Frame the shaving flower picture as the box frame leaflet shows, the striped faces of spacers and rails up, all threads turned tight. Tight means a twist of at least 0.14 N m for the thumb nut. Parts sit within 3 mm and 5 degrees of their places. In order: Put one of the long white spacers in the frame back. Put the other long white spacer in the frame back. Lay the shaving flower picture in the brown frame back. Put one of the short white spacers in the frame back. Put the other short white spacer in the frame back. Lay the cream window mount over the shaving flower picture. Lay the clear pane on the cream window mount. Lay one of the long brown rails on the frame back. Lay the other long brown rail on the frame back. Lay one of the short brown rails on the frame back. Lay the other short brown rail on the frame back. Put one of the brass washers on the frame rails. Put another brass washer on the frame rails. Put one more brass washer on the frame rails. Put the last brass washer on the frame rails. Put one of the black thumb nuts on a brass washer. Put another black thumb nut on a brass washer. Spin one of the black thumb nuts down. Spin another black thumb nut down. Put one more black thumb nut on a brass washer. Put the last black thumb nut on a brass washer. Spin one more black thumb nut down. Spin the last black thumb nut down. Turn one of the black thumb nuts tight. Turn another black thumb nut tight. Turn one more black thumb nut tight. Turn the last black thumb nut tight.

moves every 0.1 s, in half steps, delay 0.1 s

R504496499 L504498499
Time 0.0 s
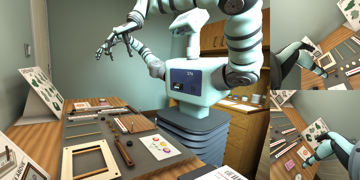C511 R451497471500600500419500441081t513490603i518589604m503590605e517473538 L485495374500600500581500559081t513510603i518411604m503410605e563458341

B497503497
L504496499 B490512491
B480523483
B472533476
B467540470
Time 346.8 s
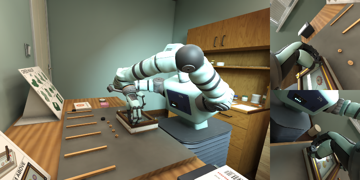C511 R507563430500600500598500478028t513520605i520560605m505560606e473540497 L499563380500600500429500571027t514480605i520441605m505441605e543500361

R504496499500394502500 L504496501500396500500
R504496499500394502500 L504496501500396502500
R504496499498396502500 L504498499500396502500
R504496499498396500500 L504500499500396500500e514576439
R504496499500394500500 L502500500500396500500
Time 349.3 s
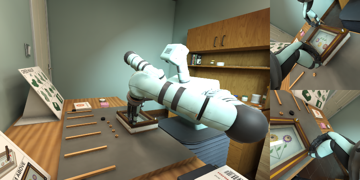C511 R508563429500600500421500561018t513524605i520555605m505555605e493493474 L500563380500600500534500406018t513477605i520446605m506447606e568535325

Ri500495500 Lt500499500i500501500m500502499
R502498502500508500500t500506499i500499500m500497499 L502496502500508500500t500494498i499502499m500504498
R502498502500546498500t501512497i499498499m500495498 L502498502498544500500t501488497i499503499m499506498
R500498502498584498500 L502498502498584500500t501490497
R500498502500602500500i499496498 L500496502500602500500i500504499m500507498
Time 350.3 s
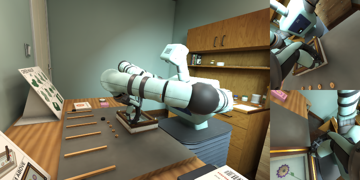C511 R508563429500600500543500590015t513526604i520553605m505554605e481514476 L500563380500600500416500446015t514475604i520447605m505448606e546521344

R502498502500606500500t502510497i499495499m500495498 L502496502500606500500
R503498504500606500500t501509498i499496499m500495499 L502496502500606500500
R502498502500606500500t501508498m500496499 L502496502498606502500
R502498502500606498500t501510498i499495499m500495499 L504498501498606502500t498488496
R502498502500606498500t502511497m500494498e492570568 L504498501498608500500
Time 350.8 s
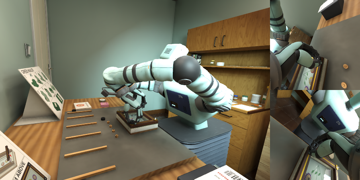C511 R508563429499600499598501522015t513526604i520554605m505554605e474533488 L499563380499600500406499533015t514475604i520447605m505448606e541506357

R502498502502606500500t502512496i499494498 L502496502500608500500
R502498500502606500500 L504498501500608500500
R502498500500598498500t501509497i499495498m500495498 L504498501500600500500t499491498i499504499m500505498
R502496500500560498500t500503500i500498500m500498500 L502496502500562500500t500497499i500501499m500501499
Rt499499500i500501500m500501500 L502496502500522500500t500501500i500499500m500499500
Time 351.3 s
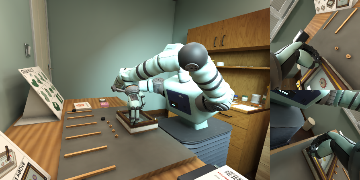C511 R508563429500600499575500434015t513526604i520554605m505554606e473547507 L500563380500600499471501596015t514475604i520447605m505448606e547495359

R502498500500504500500t500499500i500502500m500502500 L502498502t500501500i500499500m500499500
R502498500500494500500t500499500i500502500m500503500 L502498502502494502500t500502500i500498500m500499500
R502498500502454500500t500498500i500503500m500503500 L502498502502456502500t500502500i500498500m500498500e481520505
R502498500502414502500t500494500i500505500m500505500 L502498500500416500500t500506500i500494500m500493499
R502498500500398502500t500492500i500507500m500507500 L502500500500398500500t499507500i500492500m500491499
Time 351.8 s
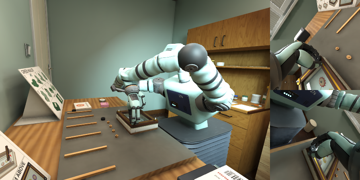C511 R508563429500600500587500450021t513523605i521557605m505557606e473546506 L500563380500600500453500588021t514478604i520444605m505445606e546496359

R504496499500396500500 L502498500500396500500t499505500
R504496499500394500500m500503500 L504496499500396500500t499503500i500497500m500496500
R504496499498394502500 L504496501500396502500m500499500
R504496499498394502500e510460464 L504498501500396502500e498566452
R504496499500394500500e529418436 L504500499500396500500
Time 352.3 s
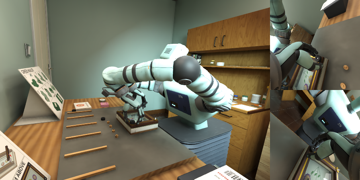C511 R507563430500600499583501555034t513516605i521563605m505563606e475530484 L500562380499600500400499497034t513484604i520437605m505437605e542510354

R504498497500394502500 L502500498500396500500
R504496499498394502500 L504498499500396500500
R504496501500394500500 L504498501500394502500
R503496504500394500500 L504498501500394502500
R503496504498394500500 L502496502500394502500
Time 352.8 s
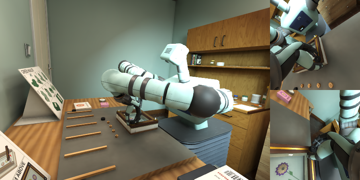C511 R508563429500600500508500600034t513516605i521563605m505563606e485508473 L500563380500600499441499419034t513484604i520437605m505437605e549526339

R502496502500394500500 L501496504500394502500
R500496502500396502500 L501498504502394502500
R500498502498402500500 L501498504502402502500
R503498504500440500500e499490516 L501496506500440502500
R503496504500480500500
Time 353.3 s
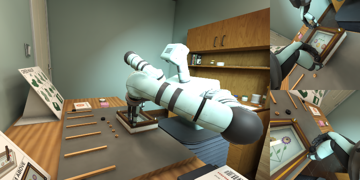C511 R508563429500600500422500562034t513516605i521563605m505563606e493493474 L500563380500600500533500406034t513484604i520437605m505437605e568537326

hold
hold
L502496502500500500500
hold
R501498504t500507500i499495500m500494500 Lt500495500i500505500m500505500
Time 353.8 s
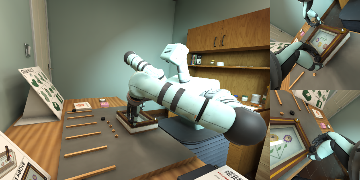C511 R508563429500600500421500561034t513516605i521563605m505563606e493493474 L500563380500600500534500406034t513484604i520437605m505437605e568537326

hold
Ri500495500m500494500 Lt500495500i500505500m500505500
Rt500506500i500495500m500494500 Lt500496500i500505500m500505500
Rt500505500i500495500m500494500 Lt500496500i500505500m500505500
Ri500495500m500494500 Lt500496500i500505500m500505500
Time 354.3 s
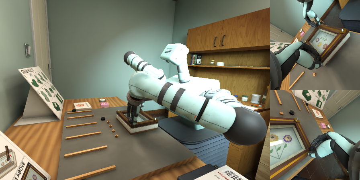C511 R508563429500600500421500561019t513524605i520556605m505554606e493493474 L500563380500600500534500406021t513478604i520445605m505444605e568537326

Rt500499499i500495500m500498499 Lt500496500i500505500m500505500
Ri500495500m500499499 Lt500496500i500506500m501500500
Rt500505499i500499500m500496499 Lt500498499i499502499m500501499
Rt500511498i499498499m500494498 Lt500493498i499503499m500503498
R502496502500524500500t501513498i499497499m500493498 L502498502500524500500t500492497i499503498m499505498
R502498502500568500500i499496498 L502498502500568500500m500504499
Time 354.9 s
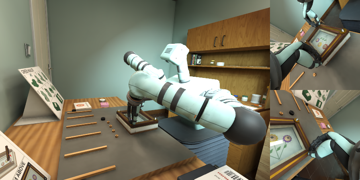C511 R508563429500600500423500563016t513524605i520553606m505553606e493494473 L500563380500600500531500405016t513475604i520447606m505446605e567537326

R500498502500596500500 L500498502500596500500t501492498i499505499m500505499
R500498502500604500500t501511497m500493497 L500498502500604500500t501491498m500506498
R500498502498606500500t501512497i499495499m500492497 L501496504498606500500t501490498i499506499
R500498502498606500500t501513496 L501496504498606500500t500489497i499507498m500506498
R500498502500604498500i499494498m499491496e450588525 L503498504498606500500
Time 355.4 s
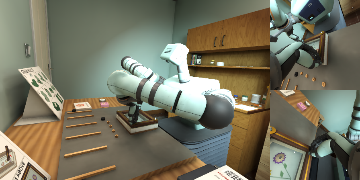C511 R508563429500600500494500600015t513526605i520553605m506553606e488503471 L500563380500600500452500412015t514475604i520448606m505447605e553530335

R502498502500604498500t502513496 L503498504500606500500
R502500502500606500500 L501498504500606500500
R502498502500606500500 L503496504498606502500
R502498502500606500500 L502496502498608502500
R502498502500606500500 L502498502498608500500
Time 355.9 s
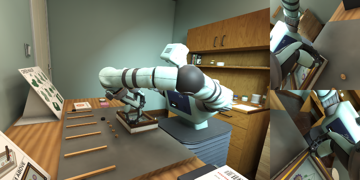C511 R508563429500600500587500550014t513526605i520553605m505553606e474533486 L500563380500600500400500503015t514475604i521448606m505447605e541507356

R502498502500606498500t500511497m500492497 L504498501498608500500
R500498500500606498500t501512496 L502498502500608500500
R502498500500606500500t501513496 L502498502500606500500
R502498500500606500500m500491496 L504498501500606500500e524478488
R502498500500580500500t501507498i499497499m500495498 L502498502500584500500t499494499i499503499m500503499
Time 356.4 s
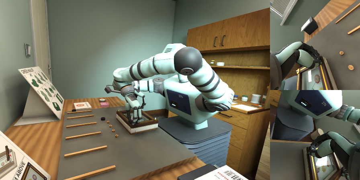C511 R508563429500600500592500462015t513526605i520553605m505553606e473547501 L500563380500600500441500581015t514475604i521448606m505447605e544498360

R502498500500538500500t501500500i500501500m499500500 L502498502500540502500t499500500i500500501m500499500
Rt500499500m499501500 L502498502500512502500t500501500i500499500
Rt500499500i500502500m500502500 Lt499502500i500499500m500498500
Rt500498500i500502500m500502500 Lt499502500i500498499m500498500
Rt500497500i500503500m500503500 Lt499503500i500497500m500497500
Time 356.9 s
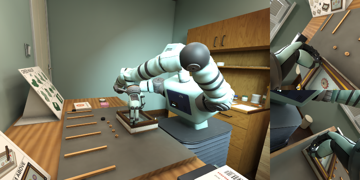C511 R508563429500600500572500431019t512524605i520555605m505555606e474550507 L500563380500600500476500597019t515477605i521445606m505445605e548495358

Rt500492500i500509500m500508499 Lt499508500i500490499m500491500
R502496500i500508500 Lt499506500i499492500m500493500
Ri500504500m500505499 Li499495500
hold
hold
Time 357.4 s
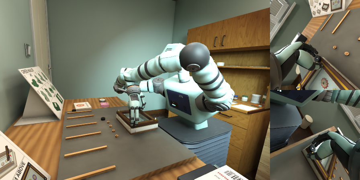C511 R508563429500600500572500431034t512516605i520563605m505563605e474550507 L500563380500600500476500597034t513483605i520437606m505437606e548495358

R502498498 L504498497
hold
R504498499 L502498498
hold
hold
R502480500 L502480500t499500500
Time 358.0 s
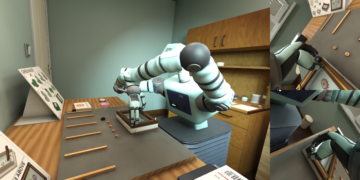C511 R508563429500600500572500431034t512516605i520562605m505563605e474550507 L500563380500600500476500597034t513484605i520437606m505437606e548496358

R500464500500496500500 L506462497500504500500
R486456502500482500500 L524456484500524500500
R468454504500464500500t500501500m500499500 L541458468500546500500
R454470502500448500500 L551466456500560500500
R445488501500438502500 L556472451500566500500
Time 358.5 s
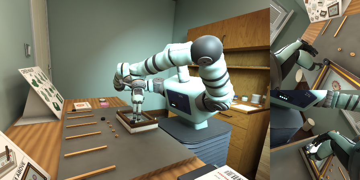C511 R502554430500600499584500447034t512516605i520562605m505563605e473541503 L505554375500600500500500600034t513484605i520437606m505437606e563489350

R440498504500432502500 L558476449500568498500
R440498504500432502500 L558476451500568498500e619532426
R440500504500432502500 L557474453500568500500e623558428
R440504504500432502500 L556474451500568500500e627576437
R440506506501432504500 L554476452500566498500e624578456
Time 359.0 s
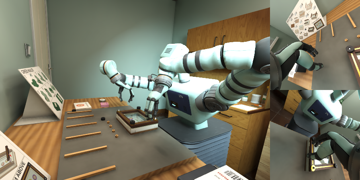C511 R487554430501600499600499501033t512517605i520562605m505562605e474530496 L519548362499600500557500582034t512484605i520437606m505437606e590495333

R440506506501432504500 L551476456500560498500
R438506507500432502500 L541480466500548500500
R439508509500432502500 L529486479500534500500
R437508509501432504500e550434426 L516492489500518498500e518516499
R435506509501430504500e549454431
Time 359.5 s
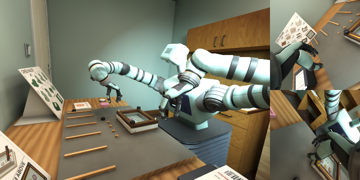C511 R468557432502600499575499566033t512517605i520562605m505562605e484506477 L531543351499600500590501543034t512484605i520437606m505437606e618514327

R437504509501430504500 L500496502500500500500
R439508509501432504500
R437508509501430504500
R437508509501430504500
R439508509501432504500
